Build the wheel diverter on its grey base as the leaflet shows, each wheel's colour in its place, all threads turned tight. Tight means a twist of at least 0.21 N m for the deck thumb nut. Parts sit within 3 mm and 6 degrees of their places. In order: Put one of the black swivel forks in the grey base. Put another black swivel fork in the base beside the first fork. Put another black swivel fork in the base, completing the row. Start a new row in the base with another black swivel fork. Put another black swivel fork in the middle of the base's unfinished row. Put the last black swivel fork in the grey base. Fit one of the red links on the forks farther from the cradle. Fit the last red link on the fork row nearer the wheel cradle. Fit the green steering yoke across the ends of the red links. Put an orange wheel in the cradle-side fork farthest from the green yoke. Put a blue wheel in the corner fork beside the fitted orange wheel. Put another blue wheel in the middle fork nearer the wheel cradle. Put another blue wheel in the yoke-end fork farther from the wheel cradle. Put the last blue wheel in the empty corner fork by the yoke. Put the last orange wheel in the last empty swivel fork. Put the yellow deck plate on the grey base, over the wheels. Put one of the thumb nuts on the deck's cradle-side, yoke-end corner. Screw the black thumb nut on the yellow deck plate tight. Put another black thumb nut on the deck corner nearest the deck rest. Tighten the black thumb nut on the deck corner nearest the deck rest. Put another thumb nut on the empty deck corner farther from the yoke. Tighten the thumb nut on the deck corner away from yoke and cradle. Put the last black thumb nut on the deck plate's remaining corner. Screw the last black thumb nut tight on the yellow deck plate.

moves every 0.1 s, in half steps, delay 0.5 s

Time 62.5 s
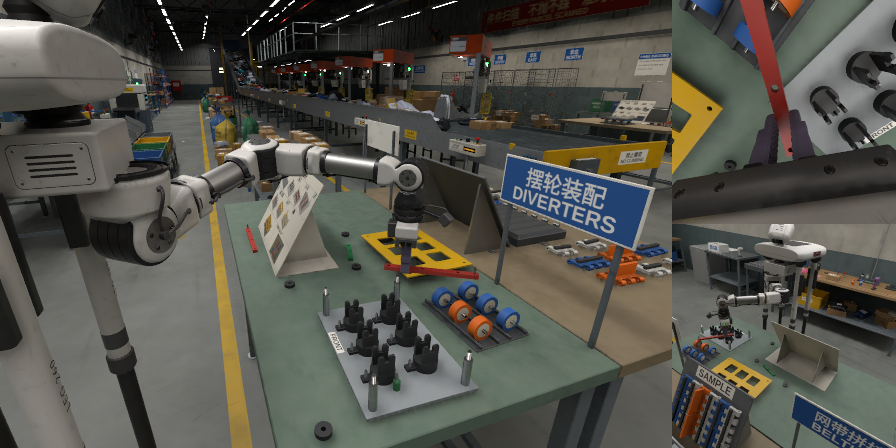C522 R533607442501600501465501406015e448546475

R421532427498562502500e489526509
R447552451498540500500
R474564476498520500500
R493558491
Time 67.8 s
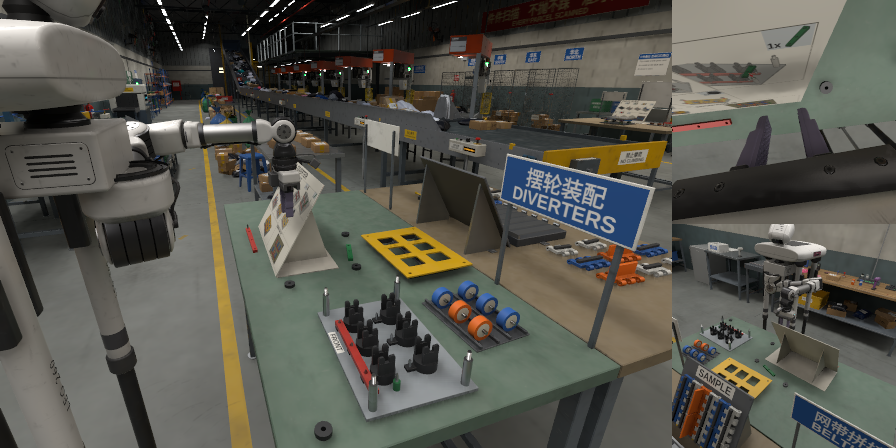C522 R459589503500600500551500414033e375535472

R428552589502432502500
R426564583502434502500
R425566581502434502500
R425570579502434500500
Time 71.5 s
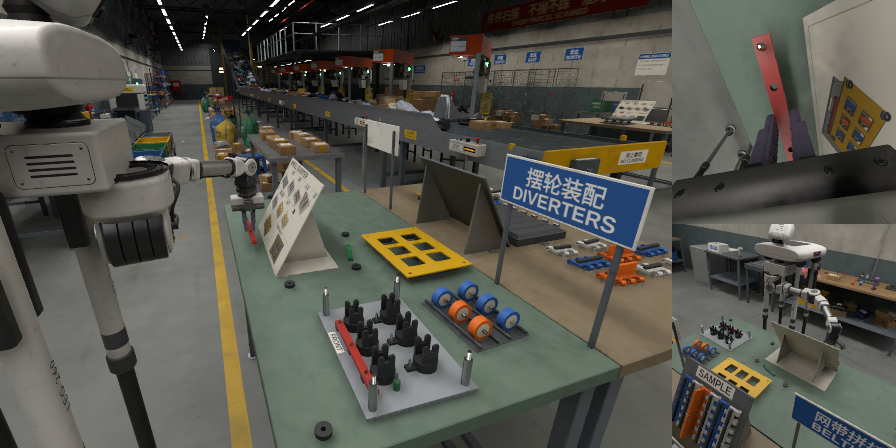C522 R419624560500600501594500533015e381556478

R500454500
R500456500
R500456502498498500500
R500456502
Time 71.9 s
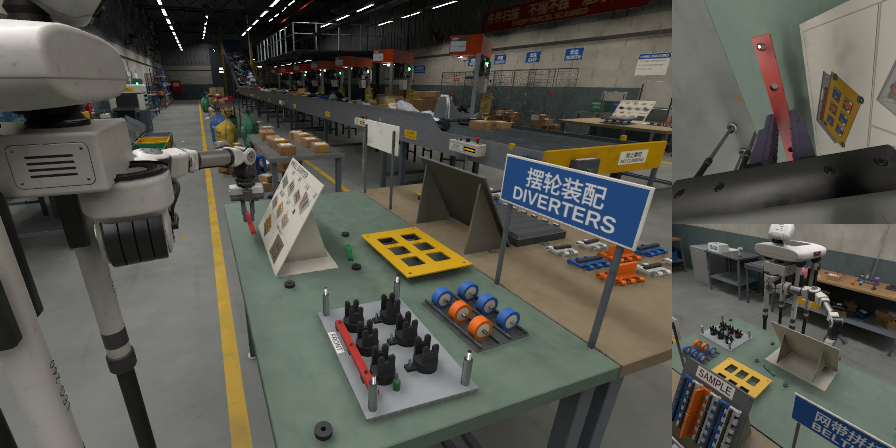C522 R419615560500600501594500533015e381551478

R500456500
R500454500
R498456500
R500456500
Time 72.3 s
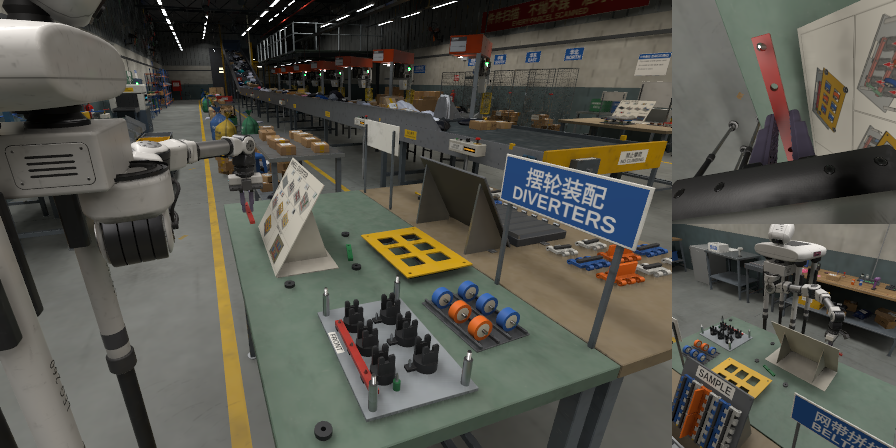C522 R419606560500600501594500533015e381547477

R500456500
R500456500
R500456502
R500454502
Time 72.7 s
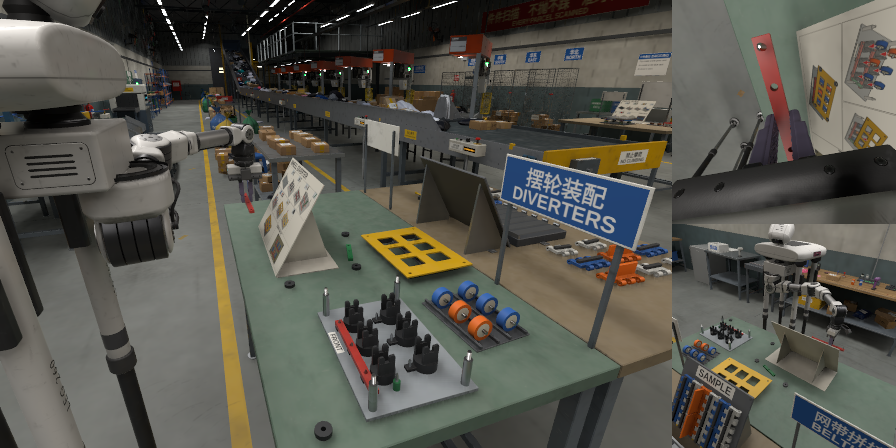C522 R419597560500600500594500533015e383543477

R500456500
R500456500
R500456500
R500456500
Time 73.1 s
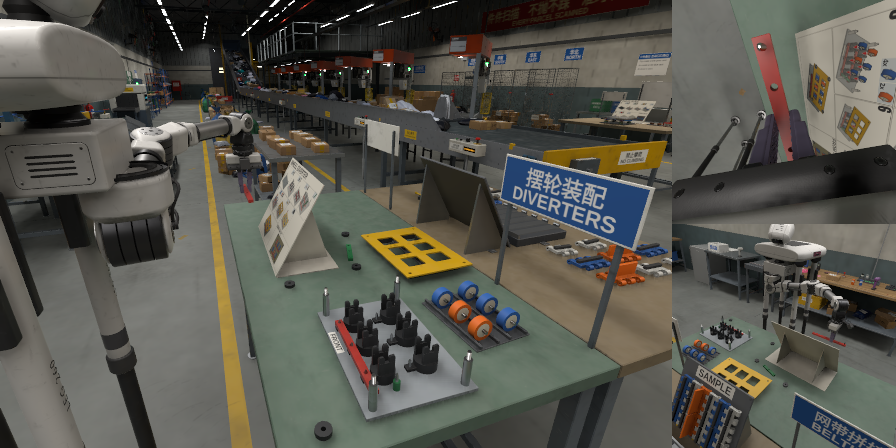C522 R419588560500600500594500533015e385539477

R500456500
R500456500
R505458493500504500500
R511464485500510500500
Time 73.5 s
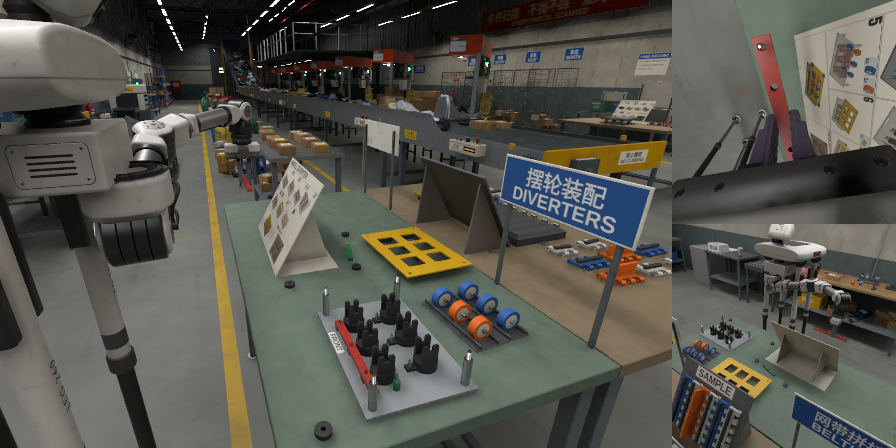C522 R419579560500600500594500533015e387535477

R518476474500514500500
R521488468500516500500
R525496463500518500500
R525498463500520498500
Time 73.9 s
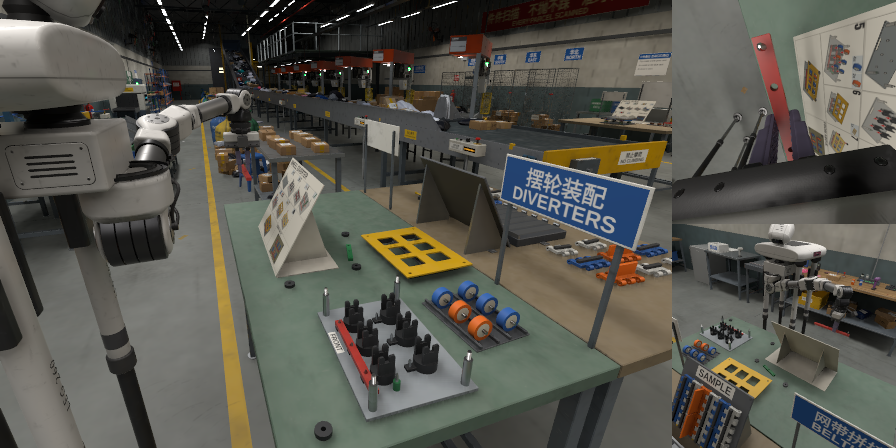C522 R419571560500600500595500532015e390532476

R525500463498520498500
R525500465498520500500
R527498465500520500500
R527498463500520500500
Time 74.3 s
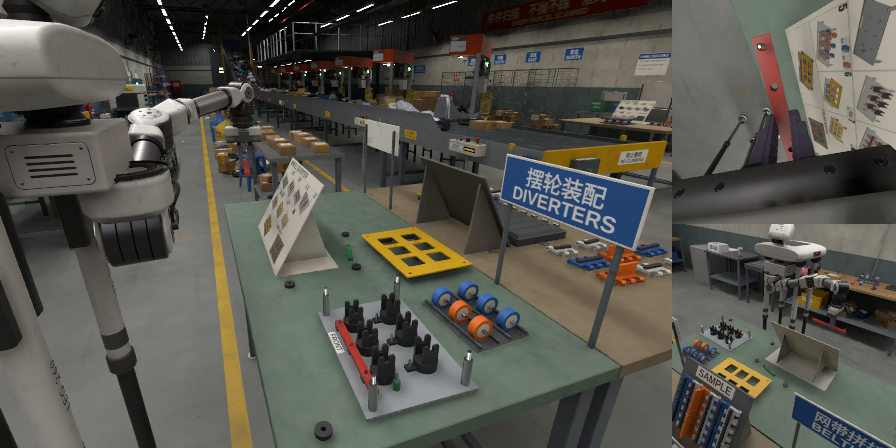C522 R424568553500600501598500520015e385528474

R525498463500520498500
R525500463498520498500e485504495
R525500465498520500500
R525500463498520500500
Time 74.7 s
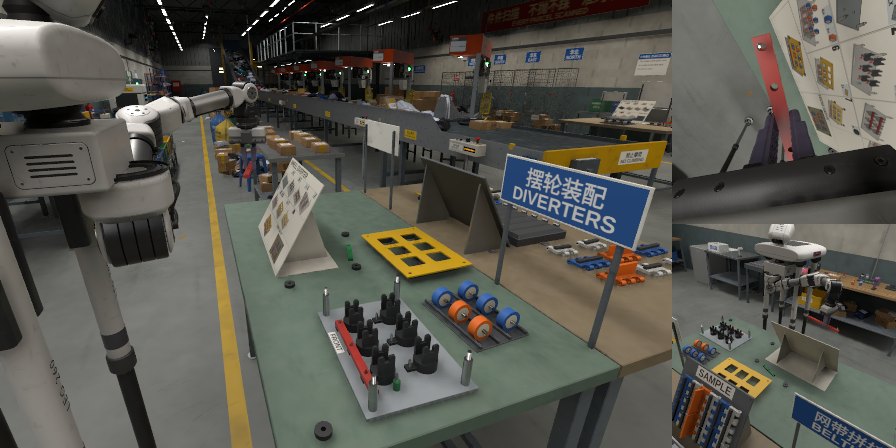C522 R428568547500600501600500508015e381527471

R525498463500520500500
R525498463500520500500
R527498465500520500500
R527500465500520500500
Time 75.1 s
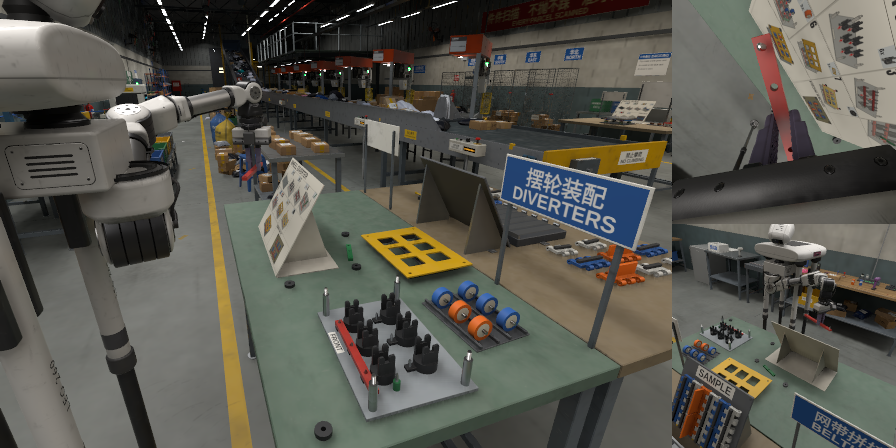C522 R433568539500600500600500493015e378527470

R525500463500520500500
R525498463498520498500
R525498463498520498500
R525500463498520500500
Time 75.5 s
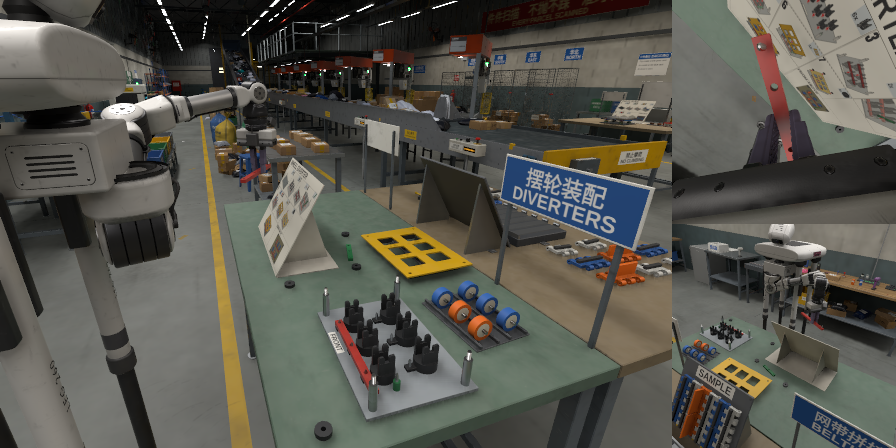C522 R438567532500600501598500479015e376526469

R525500463500520500500
R527498465500520500500
R527498465500520500500
R527500463500518500500
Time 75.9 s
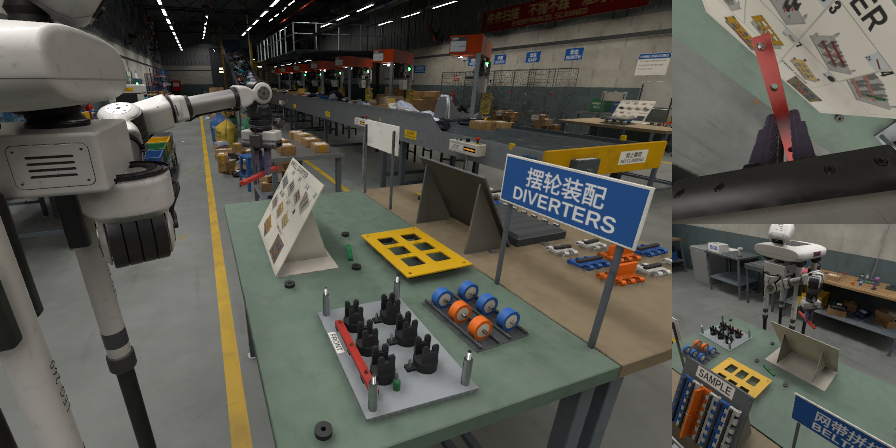C522 R443567524501600500594500466015e375526468

R525500463500520500500
R525498463500520498500
R525498463498520498500
R525500463498520500500
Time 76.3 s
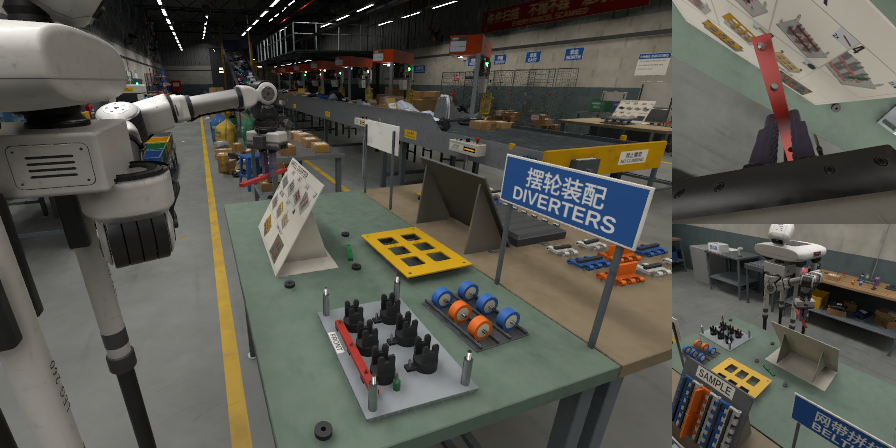C522 R449567516500600501587500451015e374525468

R527500463500520500500
R527498465500520500500
R525498465500520500500
R525500463498520500500
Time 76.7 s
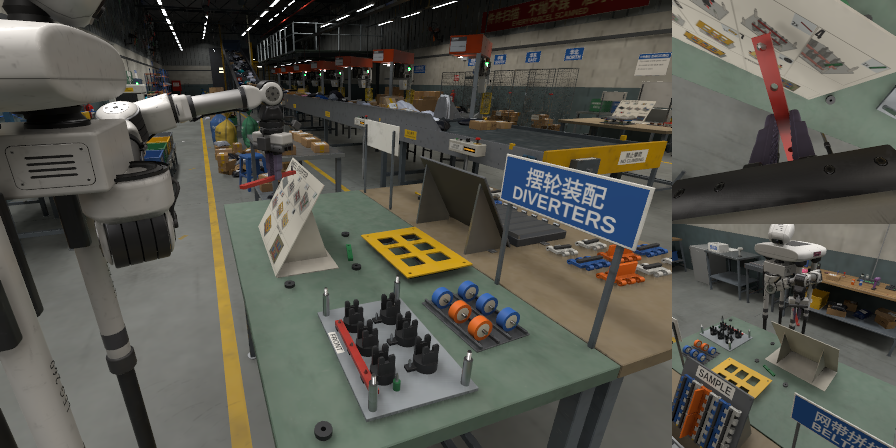C522 R454567509501600500580500440015e375525468

R525500463500518500500
R525498463500520500500
R525498463500520500500
R525500463498520500500
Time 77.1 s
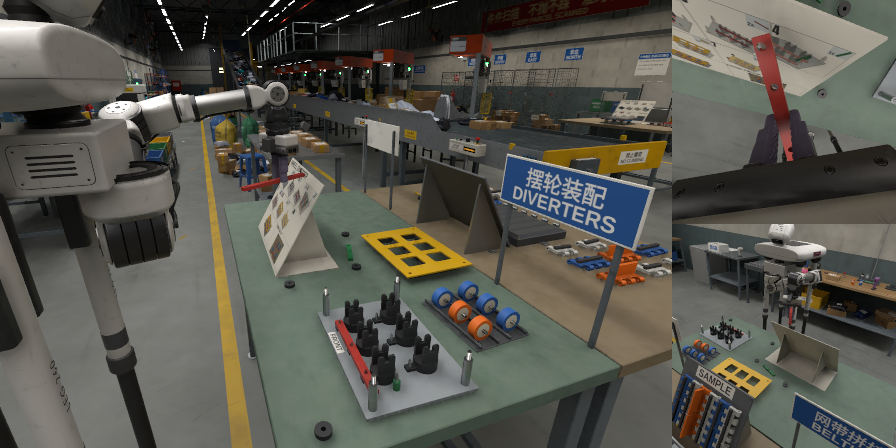C522 R459567503501600501572500430015e376525469

R525500463498520500500
R527498463500520500500
R527498463500520498500
R525498465500520498500
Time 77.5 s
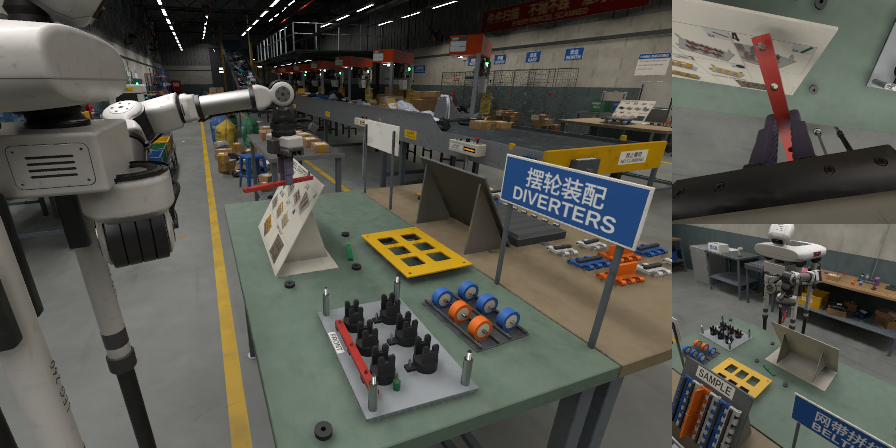C522 R464567494500600501560500420015e378525469

R525500463500520500500
R525500465500518500500
R516500476500512500500
hold
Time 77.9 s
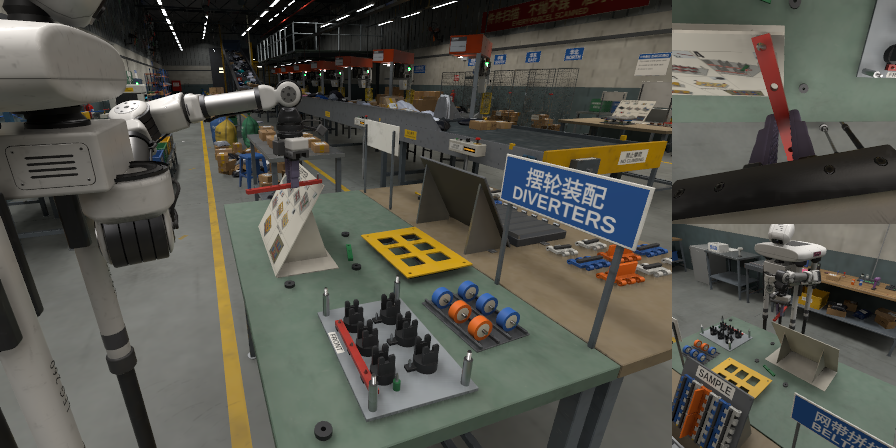C522 R469567487501600500548500412015e381525471

hold
R500498500
hold
hold
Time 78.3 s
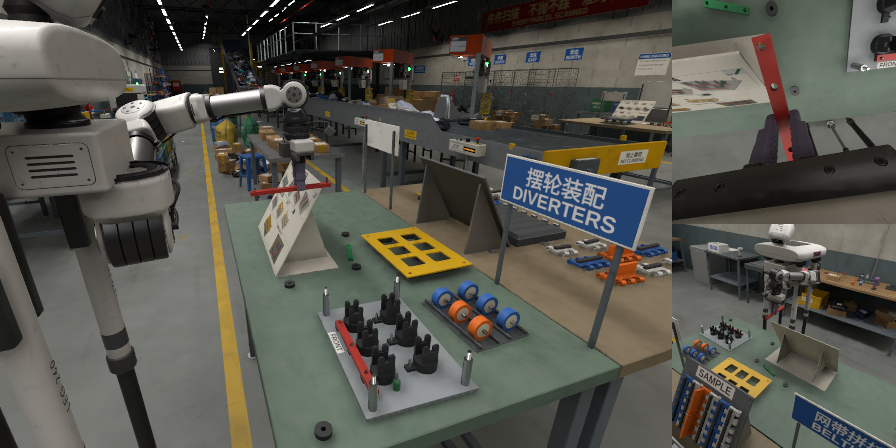C522 R473567481501600500539500408015e384525472

R514502481500512500500
R530504457500524500500
R544510438500536500500
R549518427500542500500
R556530416500548500500
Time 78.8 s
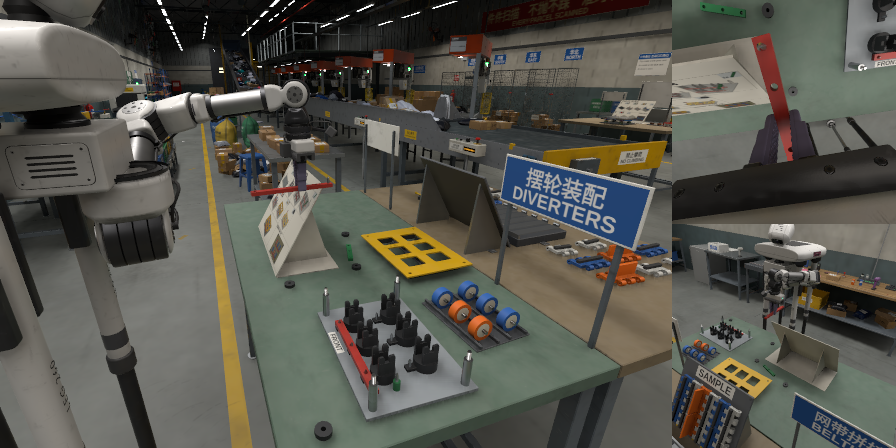C522 R473567481501600500539500408015e384525472

R564542408500554500500
R567550403500558500500
R569554401500558500500
R567554399500558498500
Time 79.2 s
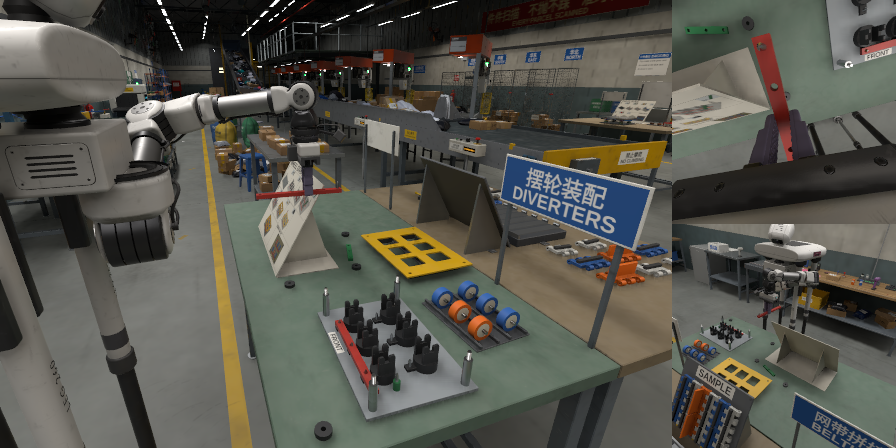C522 R481569470501600500517500402015e391526474

R567554399500560498500
R567554399500560500500
R567554399500560500500
R569554399498560500500
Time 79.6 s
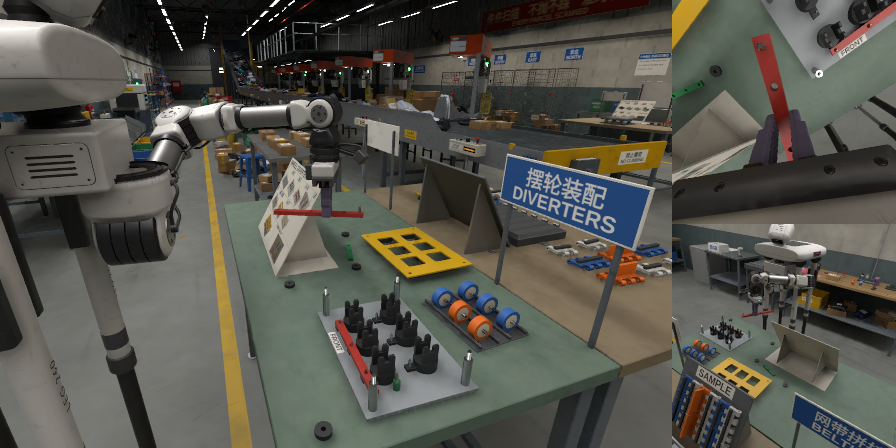C522 R494579451501600500479500402015e408530478

R567556401498560498500
R567556401500560498500
R565556403500558498500
R556564414500550500500
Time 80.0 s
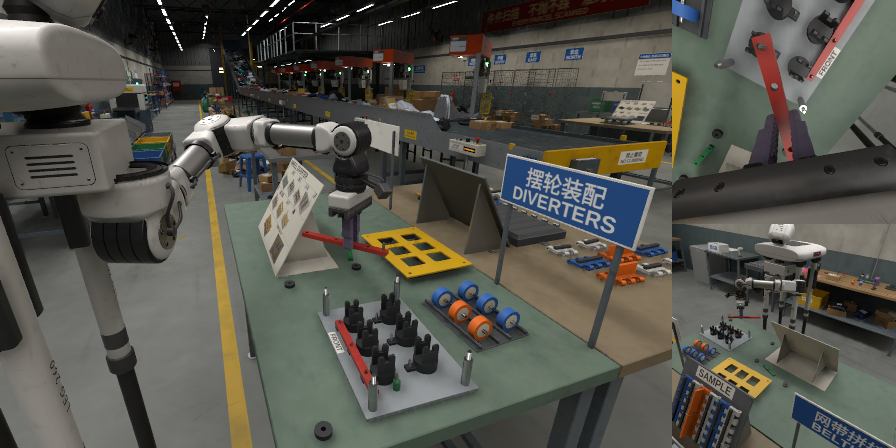C522 R507590431501600500440501420015e430535478

R546574431500540498500
R528576457500526498500
R514570481500512498500
R504554496
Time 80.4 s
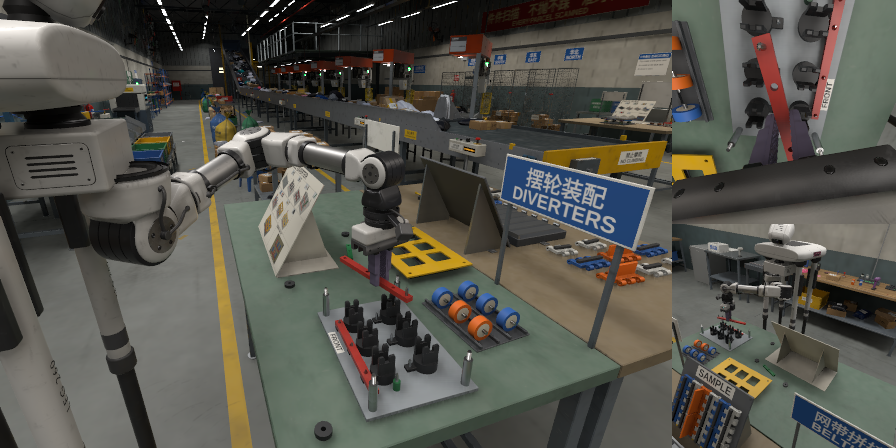C522 R522603409501600499411500455015e453542472

R502538500
R500518500500500500500
R500506500
hold
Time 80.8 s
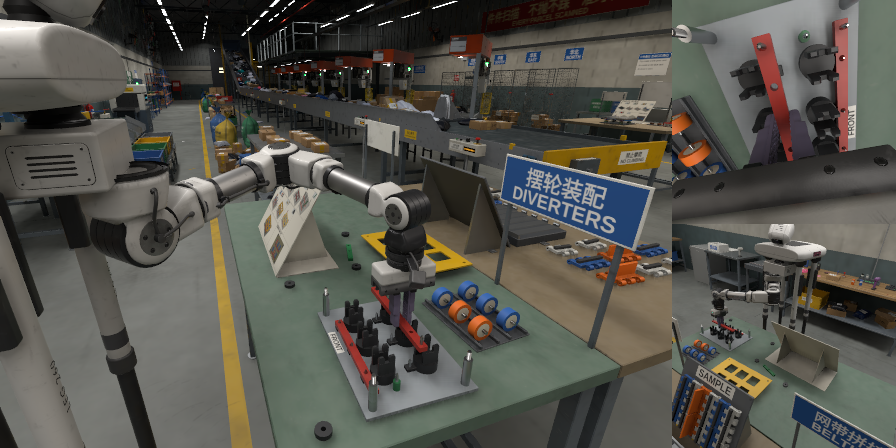C522 R528616401501600499405501470015e465550466

hold
R498510500500500502500
R496522500
R498530500500500502500
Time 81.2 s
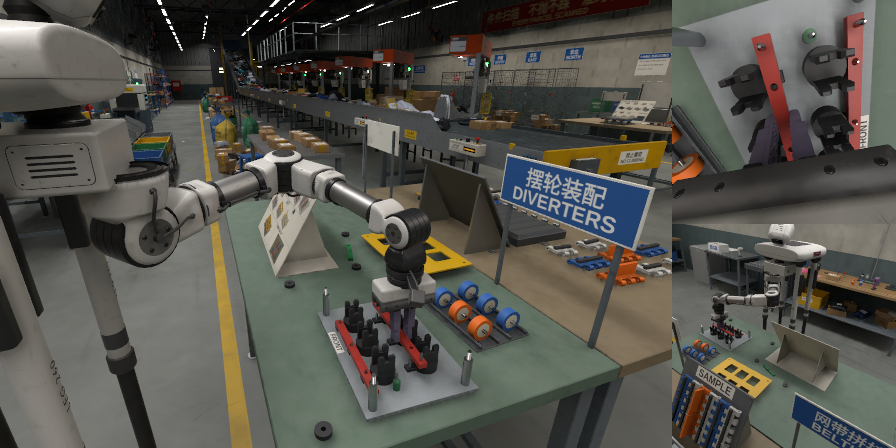C522 R528621401501600499405501470015e465552466

R500530500
R500528500
R498524500
hold
R500504500
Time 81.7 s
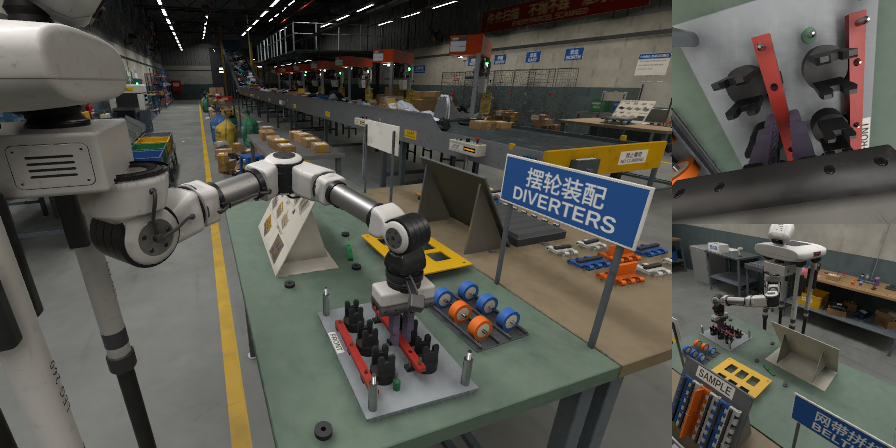C522 R527625401500600499405500470015e466554466

hold
hold
R500502500500500500511
hold
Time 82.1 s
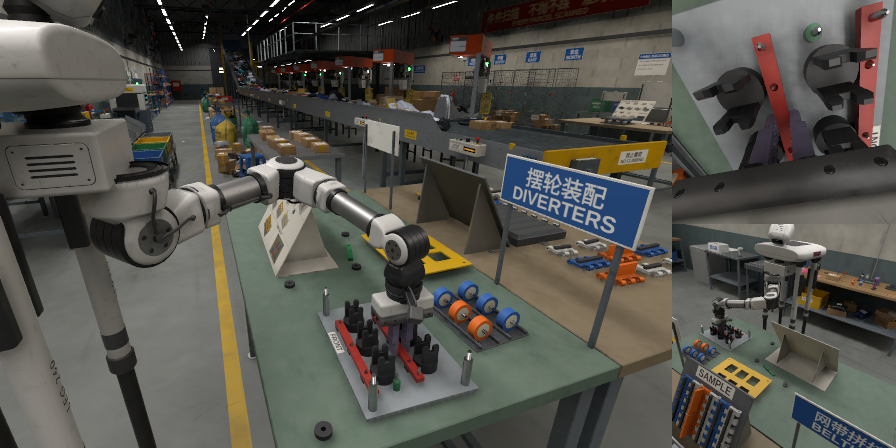C522 R527629401500600499405500470015e466556466

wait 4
R500486500
R500460500
R502428496e496468500
R501398488500502500500e503456492
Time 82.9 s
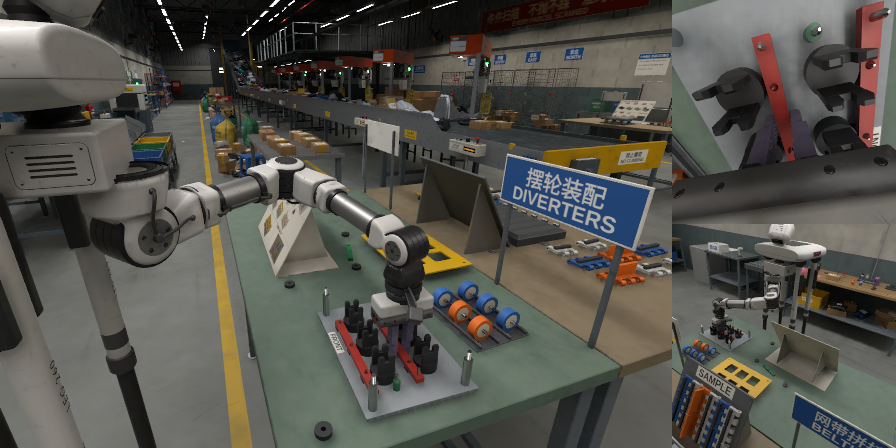C522 R527630401500600499405500470026e466556466

R495392466500508502503
R490404437502516502500
R485426411502522500507
R484444399502524500500
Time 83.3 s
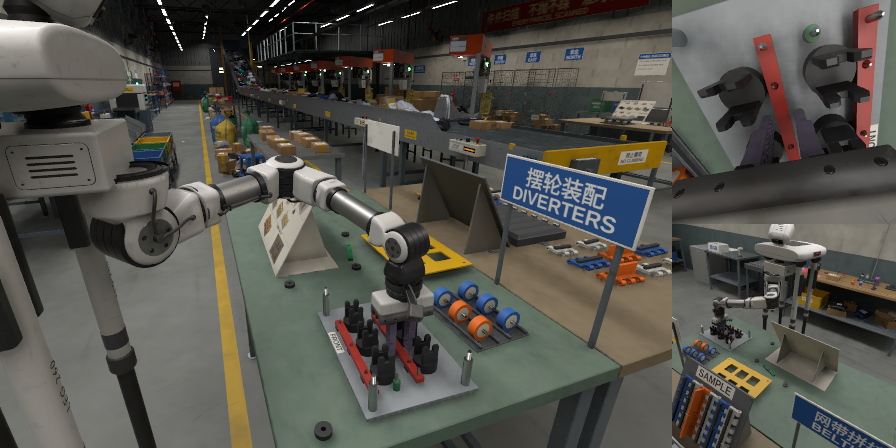C522 R527625400500600499405500470026e466553466

R483460405500522500500
R486470419500520502500
R490476437500516500503
R494482454500512500500
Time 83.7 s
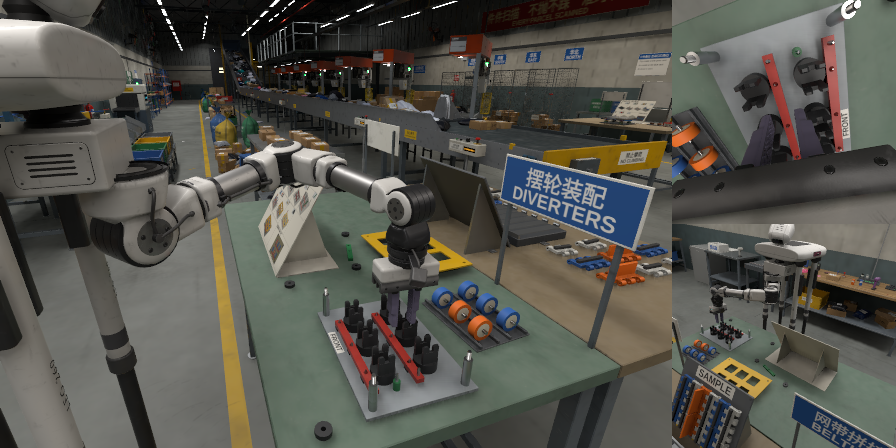C522 R526605392500600500403500477031e470543460

R493490473
R497496488
hold
hold
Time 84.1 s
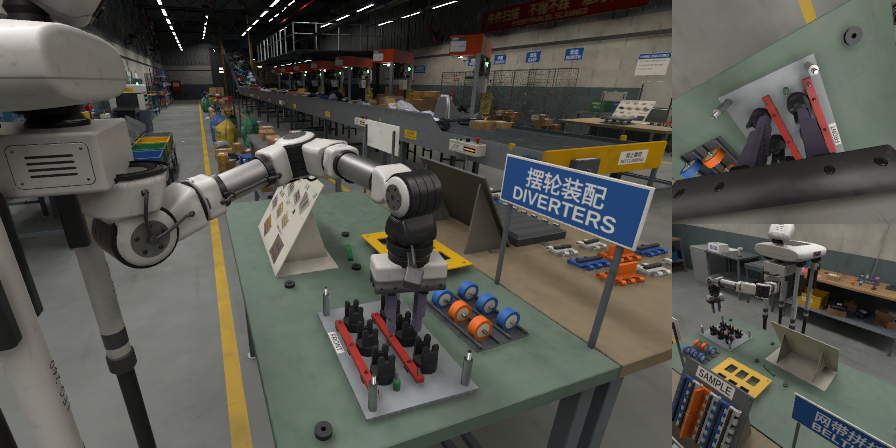C522 R523597374500600501400500492036e479539451

hold
R500500500 B500501500
B501504500
R500500500500502500500 B502508500
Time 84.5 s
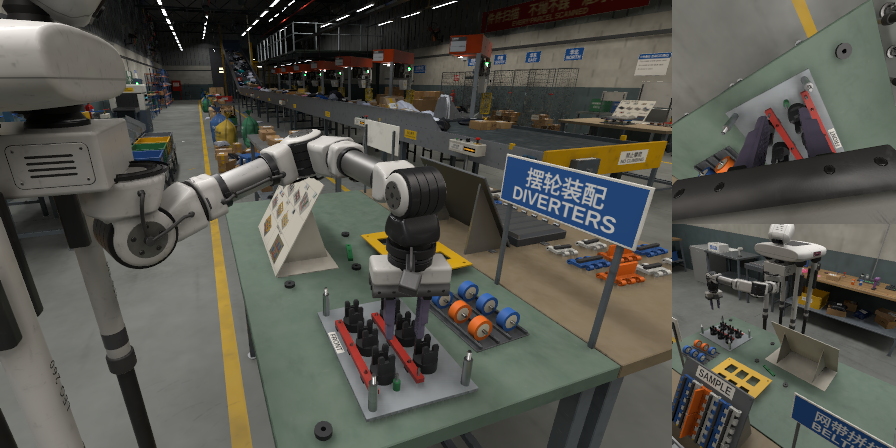C522 R522595369500600500400500496036e480538448

B503511500
B503514500
B503517500
B504520500
B505523500
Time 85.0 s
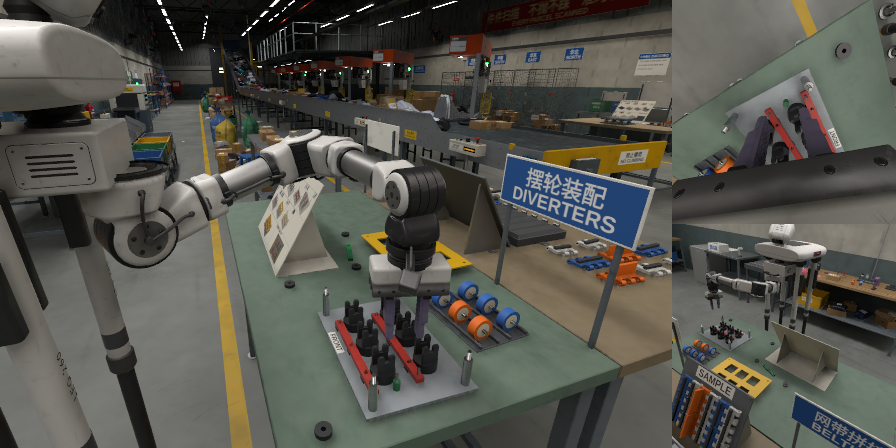C522 R522595370500600501400500496036e480538450

B506526500
B506529500
B507531500
B507533499
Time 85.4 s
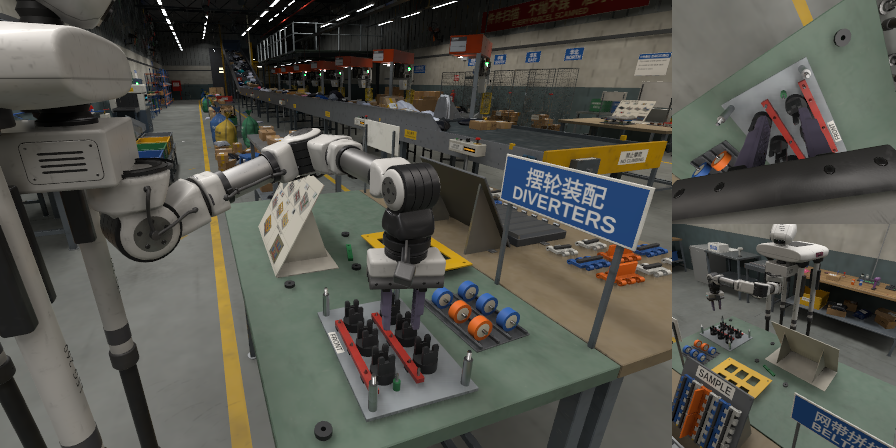C522 R521595377500600501400500497036e480539457

B508535499
B508538500
B508540500
B509542500
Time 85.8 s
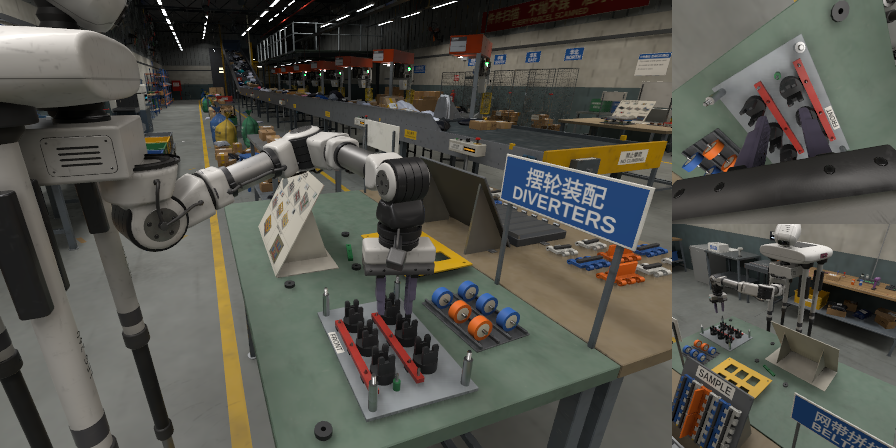C522 R520595390500600500400500497036e478539468

B509544500
B510545500
B510546499
B510547499
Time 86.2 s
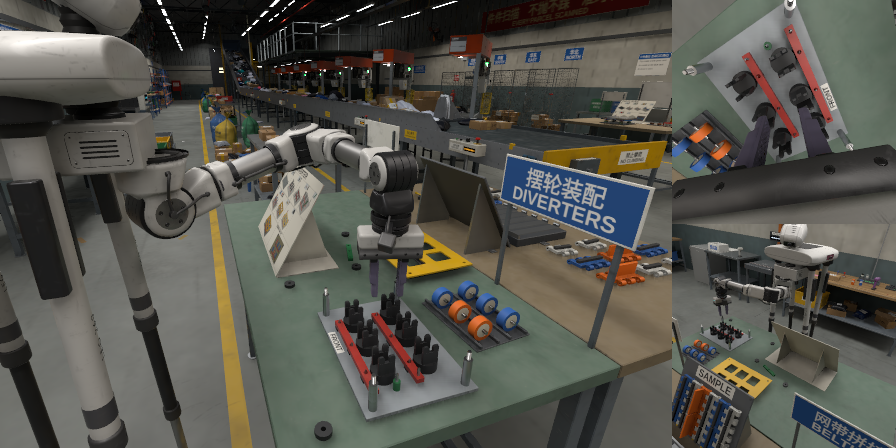C522 R518595403500600500400500497036e477539483

B510548500
B510548500
B511549500
B511549500
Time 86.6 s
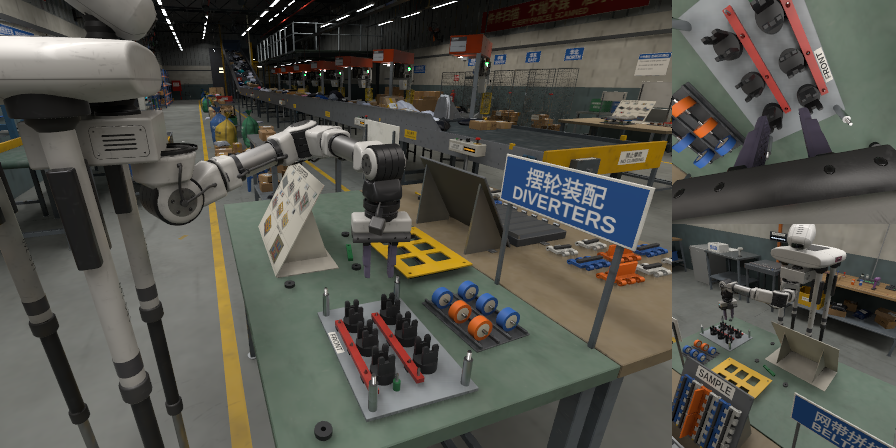C522 R516595424500600500400500497036e475539501

B511549500
B510549500
B510549499
B510548499
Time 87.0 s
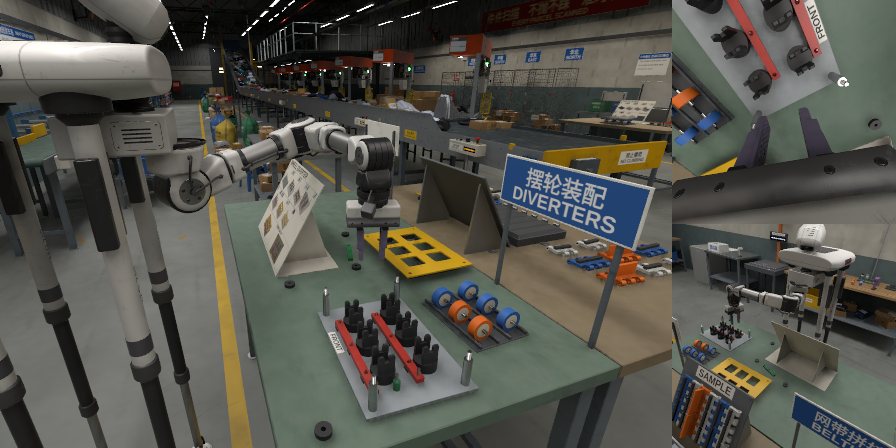C522 R515595441500600500400500497036e473539521

B510547500
B510545500
B510544500
B509543499
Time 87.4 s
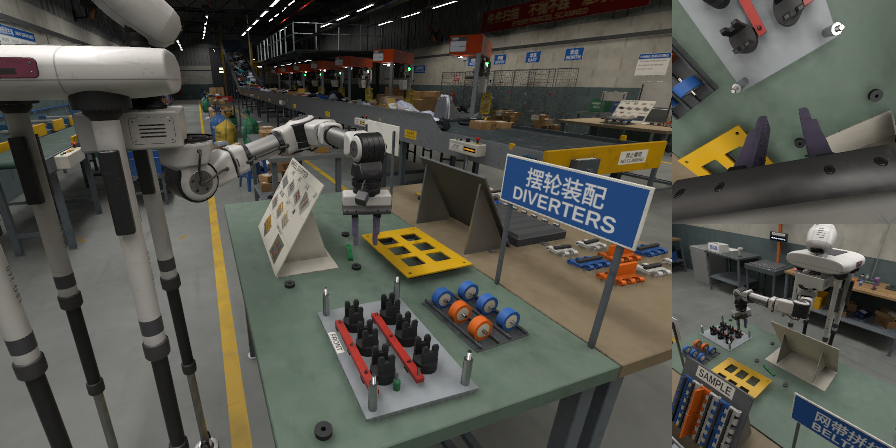C522 R513595461500600500400500497036e471539541

B509542500
B508540500
B508537500
B507535500
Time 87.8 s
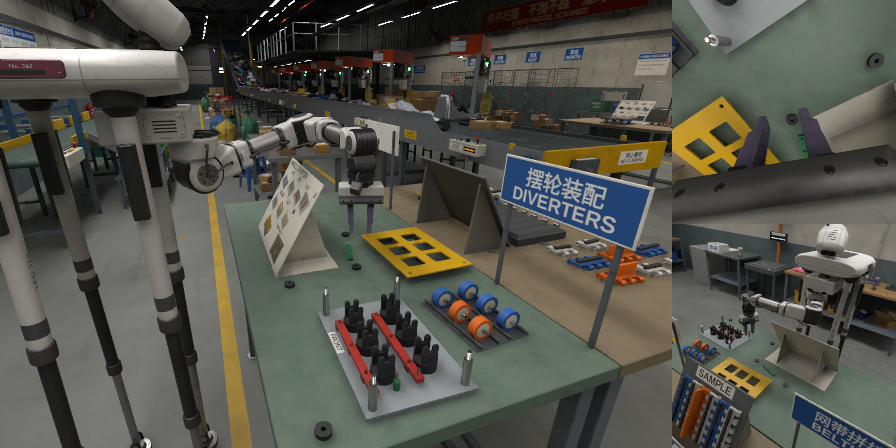C522 R511595480500600500400500497036e470539560

B507533500
B507531500
B506528499
B506525500
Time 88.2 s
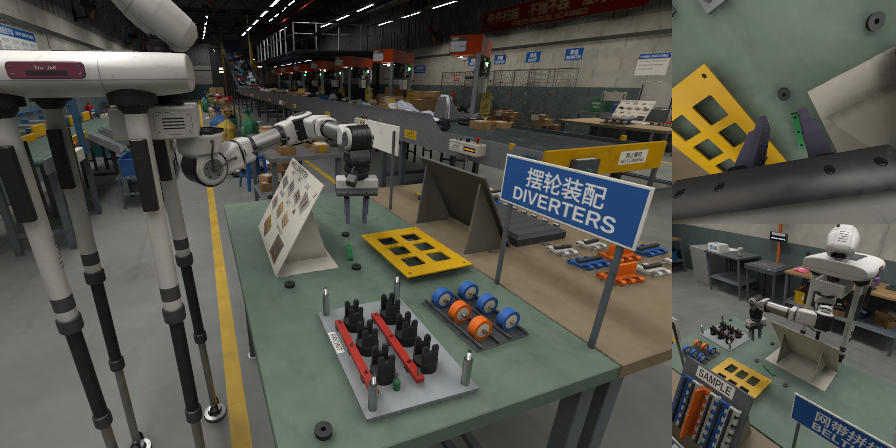C522 R509595497500600500400500497036e468539577

B505522500
B504519500
B503516500
B503513500
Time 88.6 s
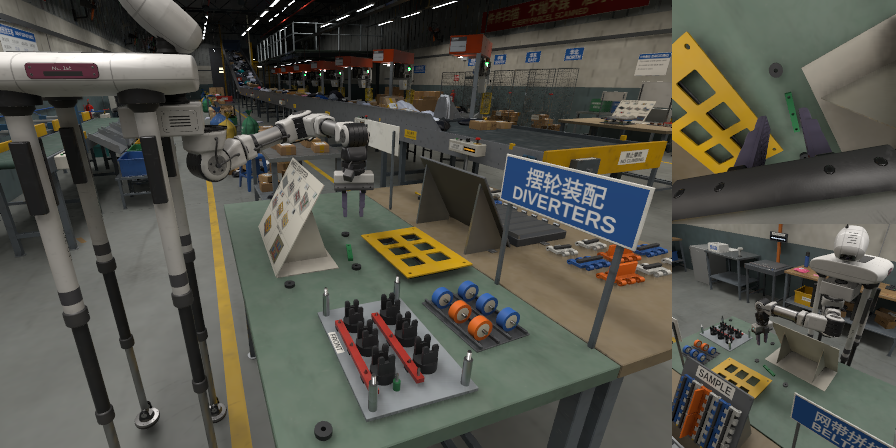C522 R508595510500600500400500497036e467539590

B502510500
B501507500
hold
hold
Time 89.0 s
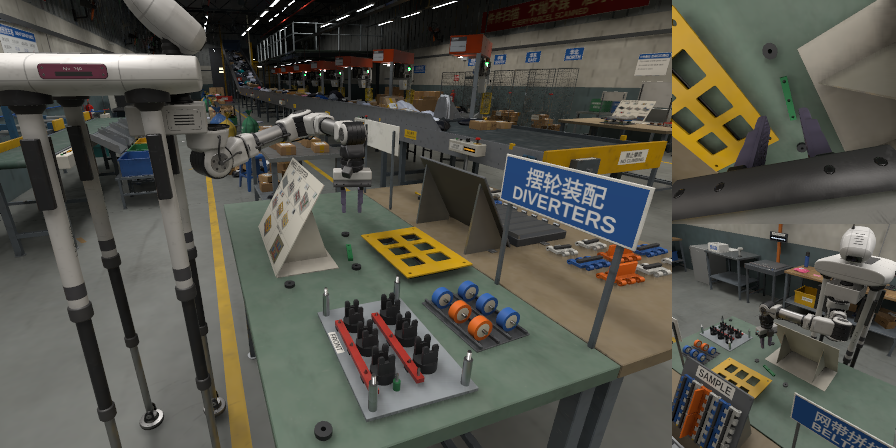C522 R507595518500600500400500497036e466539598

hold
hold
hold
R500504500
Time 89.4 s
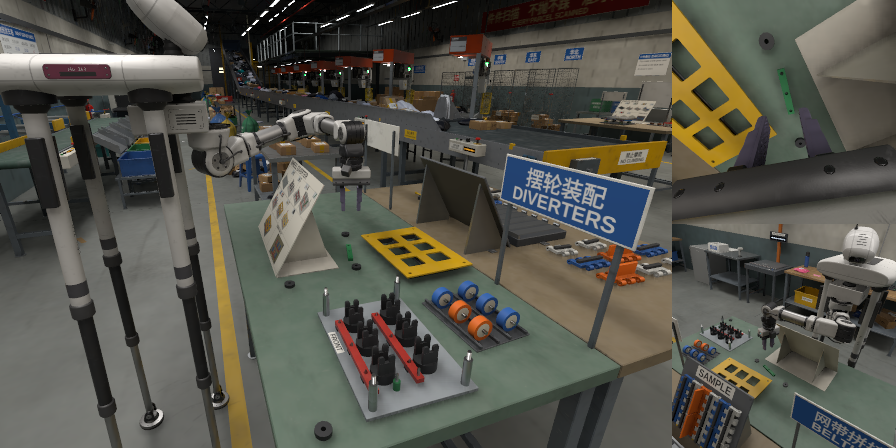C522 R507595521500600500400500497036e466539601

R500530498
R500556496
R499562494
R502548496498498500500
